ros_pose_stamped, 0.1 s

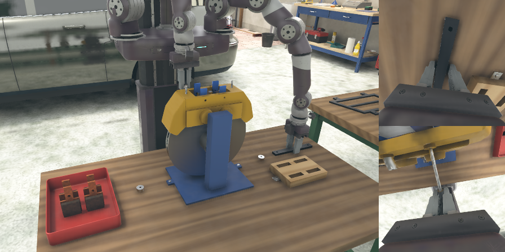R 236 -30 1012, 0 1 -100, 1 -100 -1, 12. L 347 430 713, 1 0 -100, 100 0 1, 36. Base. Camera 1196 -398 1377, -82 33 -46, 37 93 1
right_pose: {position: {x: 0.2359, y: -0.0300, z: 1.0125}, orientation: {x: -1.000, y: -0.006, z: -0.001, w: 0.004}}
right_gripper: {position: 0.0123}
left_pose: {position: {x: 0.3466, y: 0.4300, z: 0.7134}, orientation: {x: 0.706, y: 0.708, z: 0.002, w: 0.002}}
left_gripper: {position: 0.0358}
base: {forward: 0.0000, left: 0.0000, turn_left: 0.000}

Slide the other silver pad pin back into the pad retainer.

right_pose: {position: {x: 0.2367, y: -0.0295, z: 1.0182}, orientation: {x: -1.000, y: -0.006, z: 0.027, w: 0.002}}
right_gripper: {position: 0.0000}
left_pose: {position: {x: 0.3466, y: 0.4302, z: 0.7133}, orientation: {x: 0.706, y: 0.708, z: 0.002, w: 0.001}}
base: {forward: 0.0003, left: 0.0000, turn_left: 0.000}
